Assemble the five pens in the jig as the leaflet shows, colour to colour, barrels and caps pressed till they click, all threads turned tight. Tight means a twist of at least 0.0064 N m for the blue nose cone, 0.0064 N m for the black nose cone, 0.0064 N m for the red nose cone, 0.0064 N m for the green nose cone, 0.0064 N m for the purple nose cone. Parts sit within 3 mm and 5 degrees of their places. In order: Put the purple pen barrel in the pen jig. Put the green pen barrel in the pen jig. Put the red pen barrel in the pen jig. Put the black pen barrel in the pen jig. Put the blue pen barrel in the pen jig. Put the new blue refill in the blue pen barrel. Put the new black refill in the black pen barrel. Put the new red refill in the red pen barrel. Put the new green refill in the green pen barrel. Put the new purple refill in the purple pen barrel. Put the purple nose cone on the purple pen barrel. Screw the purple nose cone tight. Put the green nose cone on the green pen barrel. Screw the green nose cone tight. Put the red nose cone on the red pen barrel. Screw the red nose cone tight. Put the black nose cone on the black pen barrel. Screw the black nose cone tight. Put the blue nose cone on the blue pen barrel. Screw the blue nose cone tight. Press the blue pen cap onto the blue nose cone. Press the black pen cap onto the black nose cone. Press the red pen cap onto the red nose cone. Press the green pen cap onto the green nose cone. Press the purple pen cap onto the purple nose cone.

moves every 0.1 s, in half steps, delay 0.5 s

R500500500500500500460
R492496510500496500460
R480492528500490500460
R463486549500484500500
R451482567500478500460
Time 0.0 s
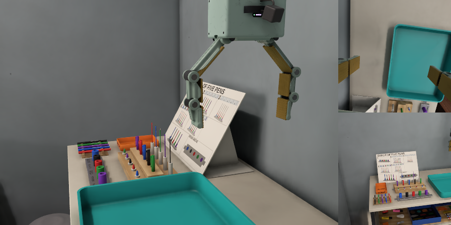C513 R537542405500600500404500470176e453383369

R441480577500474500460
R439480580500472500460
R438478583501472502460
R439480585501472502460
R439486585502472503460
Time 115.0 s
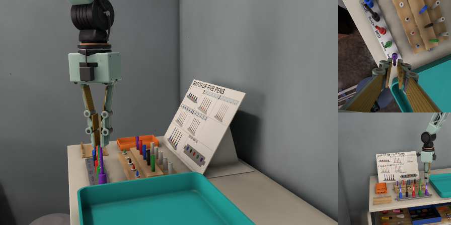C513 R451569472500600500598500480015e417386417

R500500500500422500500
R500500500500422500500
R500500500500422500500
R500498500500422500500
R500500500500424500500
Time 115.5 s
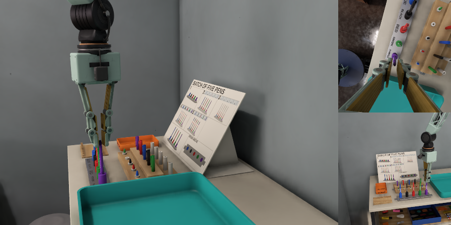C513 R451569472500600500585500553015e417386417

R500500500500424500500
R500500500500422500500
R500498500500422500500
R500500500500422500500
R500500500500422500500
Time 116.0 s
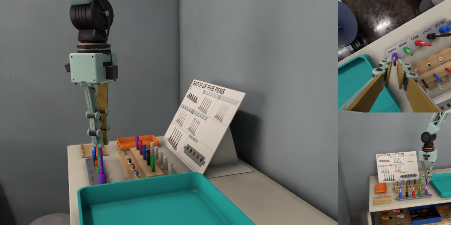C513 R451569472500600500525500597015e416386417

R500500500500422500500
R500500500500422500500
R500500500500422500500
R500500500500422500500
R500500500500422500500
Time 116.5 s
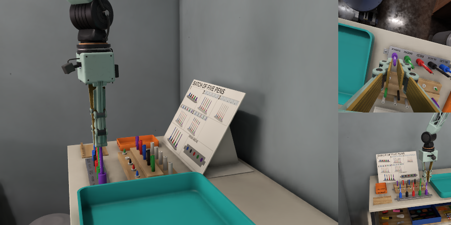C513 R451569472500600500453500588015e416386417

R501500502500422500500
R500500500500422500500
R500500500500422500500
R500500500500424500500
R500500500500422500500
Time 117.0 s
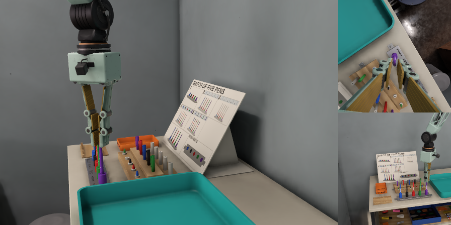C513 R451569472500600500405500532015e417386417

R500498500500422500500
R500498500500422500500
R500500500500422500500
R500500500500422500500
R500500500500422500500
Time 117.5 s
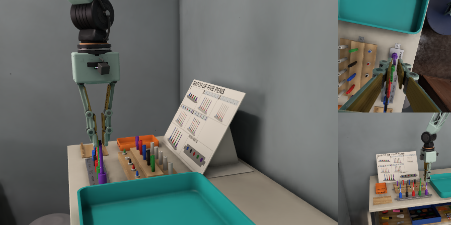C513 R451569472500600500409500458015e417386417

R499500498500424500500
R500500500500432500500
R500500500500452500500
R500500500500470500500
R500500500500484500500
